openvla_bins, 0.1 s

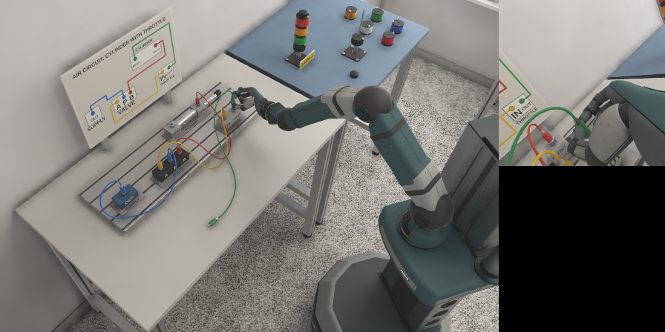R -66 -229 1620, -96 9 25, 9 -78 62, 3, tips 18 33 107, 18 57 108, 7 45 63. Base. Camera 2095, 0 -61 -79

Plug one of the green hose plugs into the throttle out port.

128 128 128 128 128 128 0 128 128 128 128 128 128 128 128 128 128 128 128
